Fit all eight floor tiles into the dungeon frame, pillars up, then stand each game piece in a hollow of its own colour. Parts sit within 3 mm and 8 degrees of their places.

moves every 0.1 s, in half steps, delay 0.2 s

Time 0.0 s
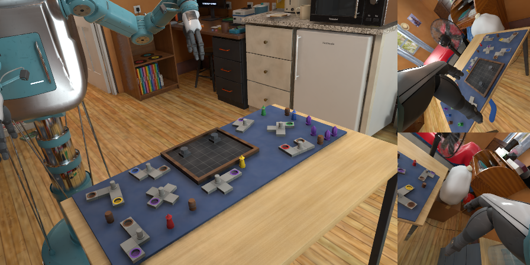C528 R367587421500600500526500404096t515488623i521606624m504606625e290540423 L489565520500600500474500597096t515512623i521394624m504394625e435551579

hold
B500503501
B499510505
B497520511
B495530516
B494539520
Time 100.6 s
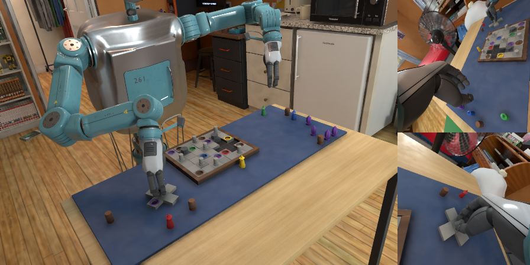C528 R460629416500600501497501400006t515536624i524557626m506558625e389593451 L555597514500600500502500600022t515471624i524435625m506435625e555550609

R502476504499496502500
R507456508499490502500
R516444515500478500500
R523442526500462500500e495474483
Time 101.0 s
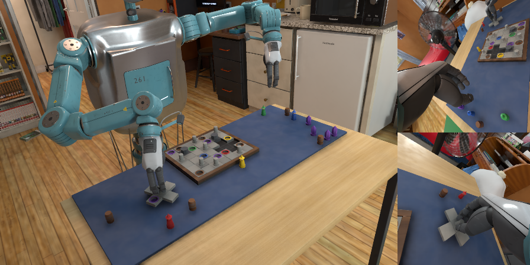C528 R460626417499600500499500400006t515537624i524557626m506558625e389592451 L555597514500600500502500600022t515471624i524435625m506435625e555550609

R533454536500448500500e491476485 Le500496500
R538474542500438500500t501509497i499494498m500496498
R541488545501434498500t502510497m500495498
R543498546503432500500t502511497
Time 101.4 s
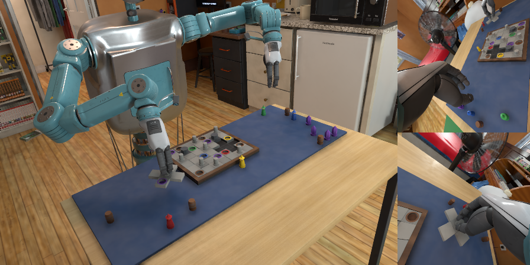C528 R466616423499600500529500404006t515537624i524557626m506558625e388587448 L555597514500600500502500600022t515471624i524435625m506435625e555550609

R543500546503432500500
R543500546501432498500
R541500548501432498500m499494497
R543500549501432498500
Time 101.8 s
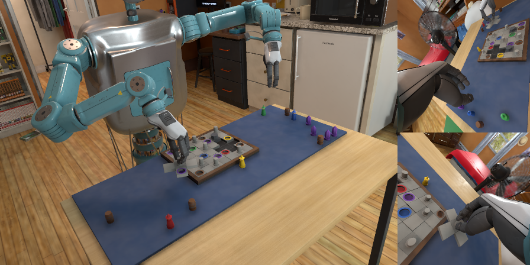C528 R475615433499600500572501430004t516538624i524555625m507559625e387586448 L555597514500600500502500600022t515471624i524435625m506435625e555549609

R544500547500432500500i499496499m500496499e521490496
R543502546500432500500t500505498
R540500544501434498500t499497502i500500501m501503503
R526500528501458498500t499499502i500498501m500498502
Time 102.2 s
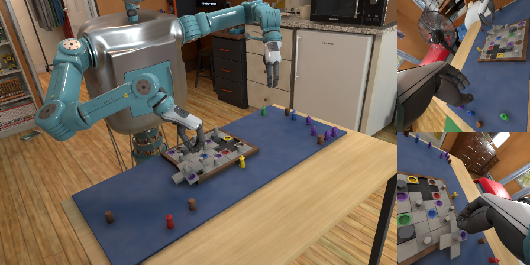C528 R484615443499600500596501473000t516544623i524553625m506553623e390585448 L555597514500600500502500600022t515471624i524435625m506435625e555549609

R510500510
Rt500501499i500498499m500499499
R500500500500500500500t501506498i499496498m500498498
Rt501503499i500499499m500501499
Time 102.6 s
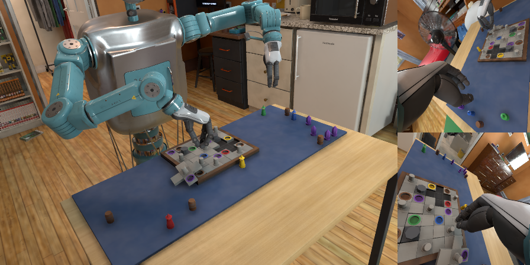C528 R488615448500600500600500498000t515542625i524552626m506553626e395584448 L555597514500600500502500600022t515471624i524435625m506435625e555549609

Rt500494500i501508501m500506500
Rt500486501i500508500m500511501
Rt500485500i500513500m500512501
Ri499510500
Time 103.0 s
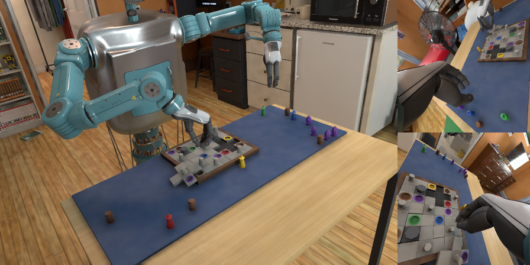C528 R489615448500600500600500498000t515540624i524555626m506556625e395584448 L555597514500600500502500600022t515471624i524435625m506435625e555549609

hold
hold
hold
hold
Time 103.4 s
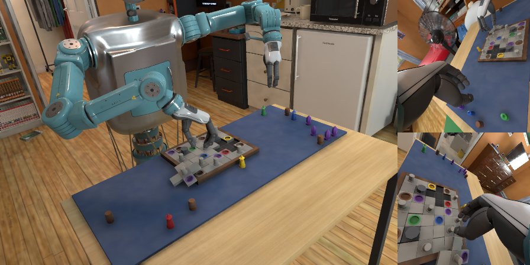C528 R489615448500600500600500498024t515528624i524566626m506566626e395584448 L555597514500600500502500600022t515471624i524435625m506435625e555549609

hold
R497500498500504500500
R495500493503510500500
R487500485508522499500
R477500477512536497500
R469500468515550497500
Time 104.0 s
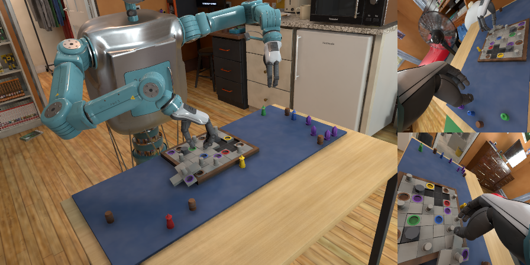C528 R488615447500600502600500493024t515527624i523566626m506566626e395585448 L555597514500600500502500600022t515471624i524435625m506435625e555549609

R463500463518560494500
R460500461517566491500
R460502461519566489500
R463502463516560490500
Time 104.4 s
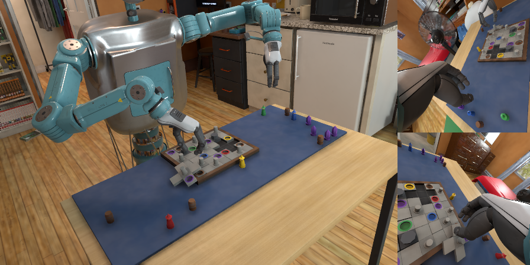C528 R481615441507599513590500456024t515527624i523566626m506566626e387587448 L555597514500600500502500600022t515471624i524435625m506435625e555549609

R466502469511552489500
R476506479507538491500
R487510487505522494500
R495512493501510498500
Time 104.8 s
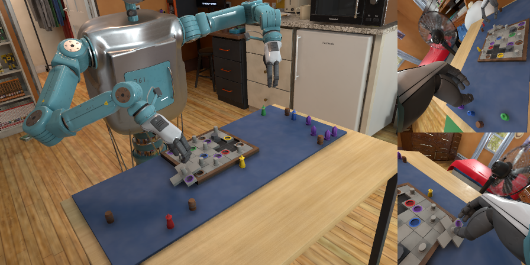C528 R474615434521596517564499423024t515527624i523566626m506566626e379590450 L555597514500600500502500600022t515471624i524435625m506435625e555549609

R498508499
hold
hold
hold
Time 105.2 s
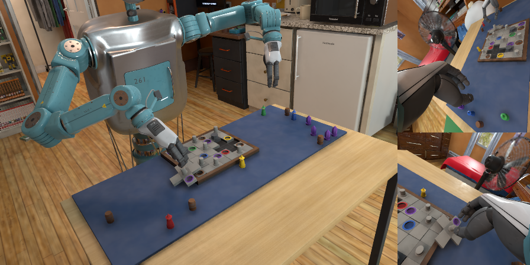C528 R473617433524596517558500419024t515527624i523566626m506566626e377591451 L555597514500600500502500600022t515471624i524435625m506435625e555549609

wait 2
R500502500
hold
R500506500
R502510501
R503512502
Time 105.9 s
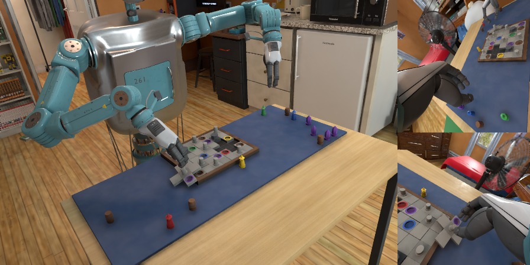C528 R473617433524596517559499419024t515527624i523566626m506566626e377592451 L555597514500600500502500600022t515471624i524435625m506435625e555549609

R503510502
R502510501
R502512501
R502512501502502501500
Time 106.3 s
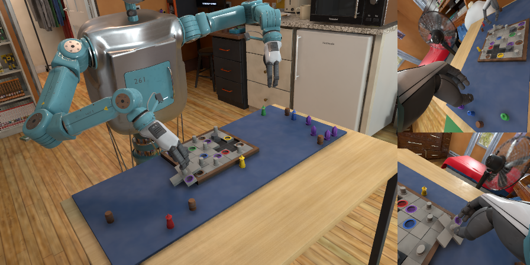C528 R473620433524596517559499419024t515527624i523566626m506566626e377593451 L555597514500600500502500600022t515471624i524435625m506435625e555549609

R502512501
R502512501
R503512502
R503510502e500498500
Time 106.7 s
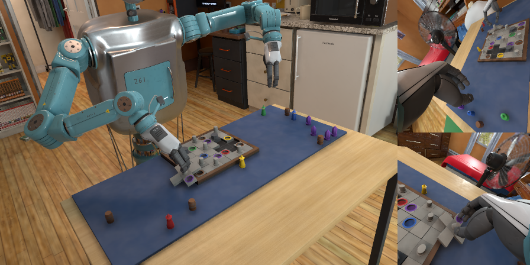C528 R474622433523596517558500418024t515527624i523566626m506566626e377594452 L555597514500600500502500600022t515471624i524435625m506435625e555549609

R503510502
R503510500
R502512501499500502500
R502510501
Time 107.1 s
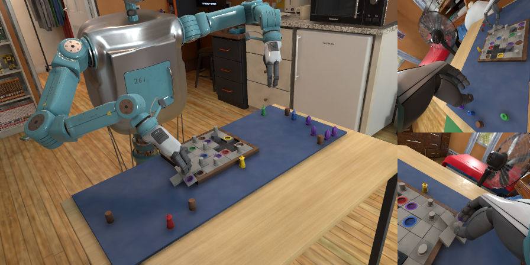C528 R474624434523596517558500418024t515527624i523566626m506566626e377594452 L555597514500600500502500600022t515471624i524435625m506435625e555549609

R502506501
hold
hold
Rt500504501i500494500m500495500
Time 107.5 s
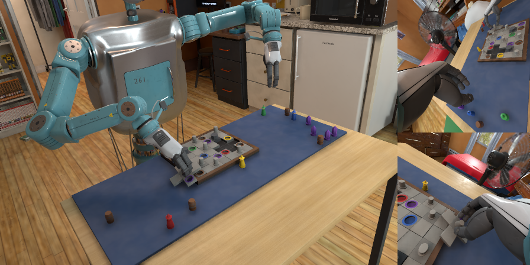C528 R475626434523596516558500418024t515527624i523566626m506566626e377595453 L555597514500600500502500600022t515471624i524435625m506435625e555549609

Rm500494500
Rt500505500i500493500m500494500
Rt500506499i500493499m500494499
Rt500506499i500493499m500494499
Rt500505500i500494500m500495500
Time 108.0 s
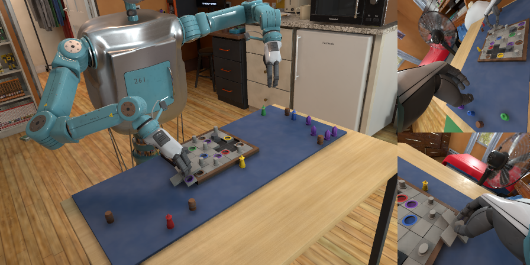C528 R475626434523596516558500418013t515532625i524560626m506560626e378595453 L555597514500600500502500600022t515471624i524435625m506435625e555549609

Rt500500499i500499500m500499500
Rt500504499i499499499m500499499
R500502500t501509497i499498498m500497498
Rt501511496i499496498m500496497
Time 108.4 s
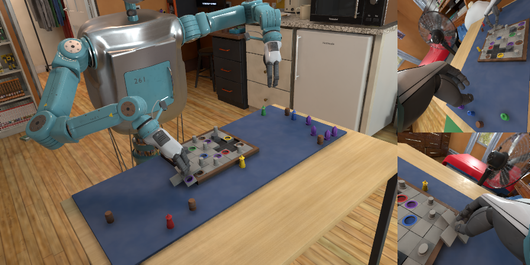C528 R475626434523596516558500418008t515533625i524555626m507557626e378595453 L555597514500600500502500600022t515471624i524435625m506435625e555549609

R500498500t501510497
R500492500i499495499m499494498
R503478502500498500500
R506458505500492500500
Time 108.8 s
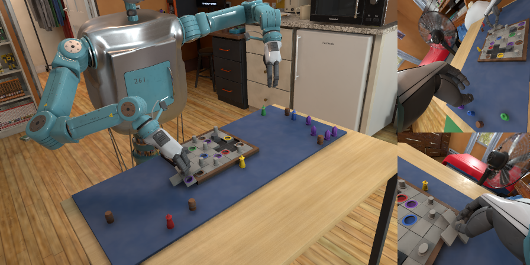C528 R475626434523596516558500418006t515536624i524555625m507558625e378595453 L555597514500600500502500600022t515471624i524435625m506435625e555549609

R515444514499480502500i499495498m500495498
R526444528496464505500
R536456538492450507500
R544474545492440507500
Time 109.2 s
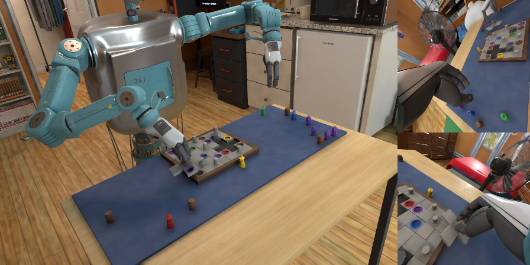C528 R477617436520596518566500425006t515535624i523555625m506557625e379592451 L555597514500600500502500600022t515471624i524435625m506435625e555549609

R549488548491434505500
R549496551492432504500
R548500553490432503500
R549498551489432501500
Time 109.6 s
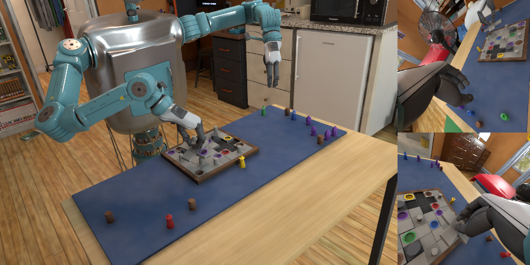C528 R486612446507598518592500461006t515535624i524554625m506557625e389587448 L555597514500600500502500600022t515471624i524435625m506435625e555549609

R549498551487432500500
R548500553488432499500
R545500553490432497500
R546500551490432497500
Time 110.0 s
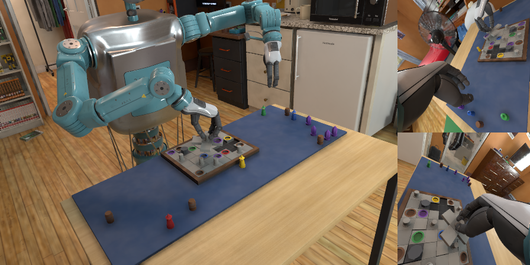C528 R496612456499599511599500510006t515535624i524554625m506557625e402584449 L555597514500600500502500600022t515471624i524435625m506435625e555549609

R545504550491434495500
R540512546492440494500
R532524537492450494500
R522534524494466495500
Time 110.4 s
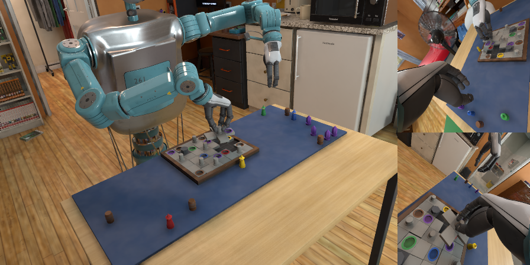C528 R505613467498600503583500556006t515535624i524554625m506557625e418582454 L555597514500600500502500600022t515471624i524435625m506435625e555549609

R512534514497482498500
R505526507498492499500
R502514501
hold
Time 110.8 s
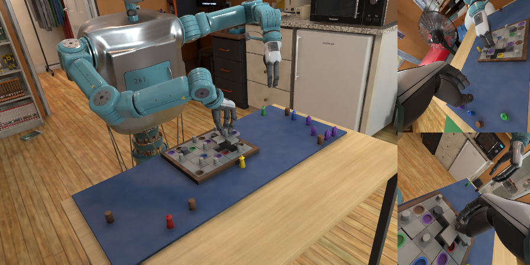C528 R509619472500600500569500573006t515535624i524554625m506557625e426582459 L555597514500600500502500600022t515471624i524435625m506435625e555549609

hold
hold
R500500500
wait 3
R500502500
R498506499501498498500
R498510499504496498500
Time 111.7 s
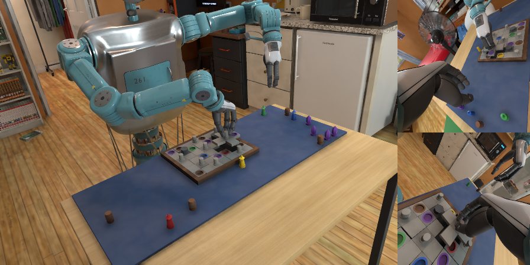C528 R509621472500600500568500573006t515535624i524554625m506557625e426583460 L555597514500600500502500600022t515471624i524435625m506435625e555549609

R498510499505494497500
R499510502
R499512502501498498500
R500512500
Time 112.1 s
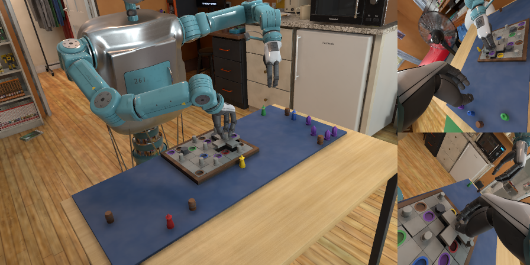C528 R509622472502600502566497575006t515535624i524554625m506557625e426584460 L555597514500600500502500600022t515471624i524435625m506435625e555549609

R500512500
R500510500
R500510500
R500510500
